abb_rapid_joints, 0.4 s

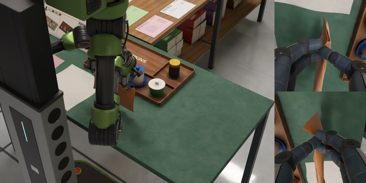R joints -33 -35 145 -21 -77 -148, 275 -147 957, -2 1 -100, -100 1 2, 0, tips 0 -7 144, 12 0 146, -12 -2 145. L joints -55 -21 137 -31 -91 -133, 278 27 957, -1 1 -100, 100 -2 -1, 0, tips 0 6 140, 12 -5 142, -12 -3 145. Torso joints 685. Base. Camera -771 -1017 2168, 58 45 -67, 61 -79 -1
T_ROB_R: MoveAbsJ [-32.6,-34.5,145.2,-20.7,-77.4,-148.2], vmax, fine, tool0;
T_ROB_R: g_MoveTo 0.0;
T_ROB_R: Set_thumb [0.0,-6.9,144.5];
T_ROB_R: Set_index [11.5,-0.2,146.2];
T_ROB_R: Set_middle [-11.5,-2.4,145.2];
T_ROB_L: MoveAbsJ [-55.2,-20.8,137.0,-31.2,-90.6,-133.3], vmax, fine, tool0;
T_ROB_L: g_MoveTo 0.0;
T_ROB_L: Set_thumb [0.0,5.6,140.2];
T_ROB_L: Set_index [11.5,-5.0,141.7];
T_ROB_L: Set_middle [-11.5,-3.0,144.6];
Set_torso [685.4];
Set_base [0.0,0.0,0.0];

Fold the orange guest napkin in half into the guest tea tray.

T_ROB_R: MoveAbsJ [-31.3,-34.9,145.3,-20.0,-76.7,-149.1], vmax, fine, tool0;
T_ROB_R: Set_thumb [0.0,23.6,124.5];
T_ROB_R: Set_index [11.5,-25.3,130.5];
T_ROB_R: Set_middle [-11.5,-24.6,130.2];
T_ROB_L: MoveAbsJ [-55.8,-20.2,136.7,-31.5,-91.1,-133.1], vmax, fine, tool0;
T_ROB_L: Set_thumb [0.0,-14.0,128.3];
T_ROB_L: Set_index [11.5,6.5,135.7];
T_ROB_L: Set_middle [-11.5,18.7,132.1];
Set_base [1.8,96.2,0.0];
